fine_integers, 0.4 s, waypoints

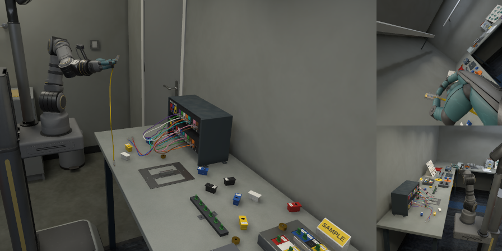R 283 -392 511, 97 -18 19, -17 -98 -3, 2, tips 14 28 90, 17 48 92, 6 37 53. Base. Camera -10 -1533 706, 44 82 -36, 89 -46 5
28329,-39188,51083,19197,-1992,23272,166,1374,2841,9043,1652,4787,9205,556,3747,5253,0,0,0

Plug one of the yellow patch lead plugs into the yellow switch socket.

28321,-39224,51075,19370,-1870,23292,0,1432,3550,8739,1666,4087,8807,557,3749,5244,-5,24,0
